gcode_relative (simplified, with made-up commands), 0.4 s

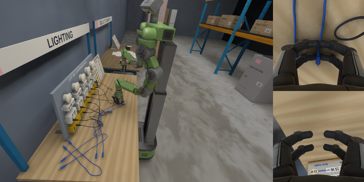R 271 -485 918, 0 0 -100, 18 98 0, 22, tips 18 -19 131, 18 19 131, -18 19 131, -18 -20 131. L 278 43 778, 0 0 -100, 76 -65 0, 0, tips 19 7 130, 18 -5 130, -18 -11 129, -18 11 129. Base. Camera 180 1116 1636, -6 -84 -54, -100 1 10

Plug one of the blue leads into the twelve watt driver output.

T1 G91 G1 X0.0 Y0.0 Z0.0 A0.0 B0.0 C0.0 S22.3
T2 G91 G1 X0.2 Y0.8 Z22.5
